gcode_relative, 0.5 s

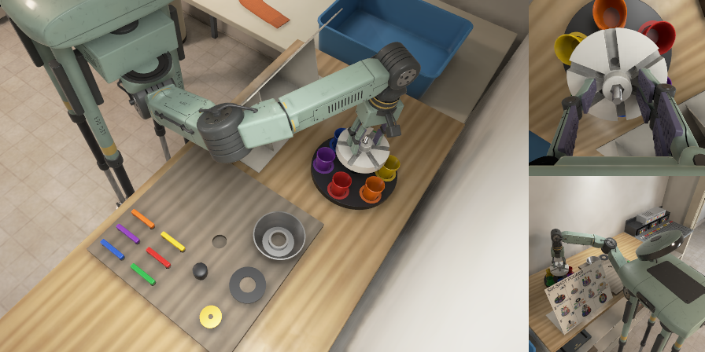R 696 310 1025, 0 0 -100, -45 -90 0, 54. Base. Camera 958 -302 1826, -37 37 -85, 67 74 4

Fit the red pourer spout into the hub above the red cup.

G91 G1 X-0.5 Y-3.1 Z52.2 A0.0 B0.0 C1.5 S29.7
